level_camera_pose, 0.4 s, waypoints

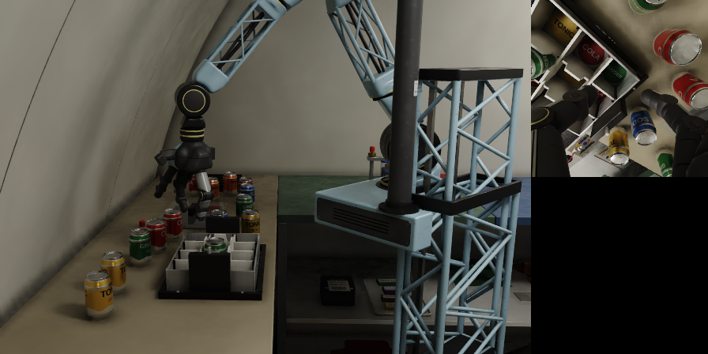R -188 377 1343, -3 100 3, -62 -4 78, 55, tips 0 -40 176, 30 124 157, 0 38 178, -30 124 157. Base. Camera 1362, 0 22 98, 100 0 0
R453594586497600503438496578055t500500500i500500500m500500500r500500500 B500500500

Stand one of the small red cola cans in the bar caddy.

R434596620499600504446496584056
